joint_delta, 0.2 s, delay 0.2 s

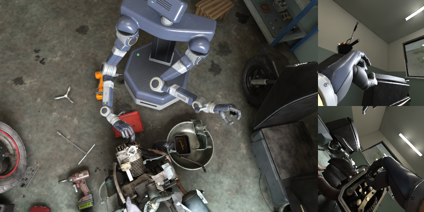R joints 37 33 -61 63 -42 45 44, 614 -35 355, 69 58 -43, -2 62 79, 16, tips 15 31 124, 24 63 126, 7 62 126, -10 41 66, -21 39 60. L joints -41 52 83 113 -35 15 14, 453 483 677, 66 75 4, 41 -31 -86, 12, tips 18 -28 106, 17 -66 108, 6 -43 74, -10 -40 66, -22 -39 60. Torso joints 24. Base. Camera 881 62 1641, -38 1 -92, -24 97 11

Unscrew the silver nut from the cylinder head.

R429316619622689230587499t500499500i500499500m500500500l500500500 L500500500500500501500501t500500500i500500500m500499499r500500500l500500500 B500500500
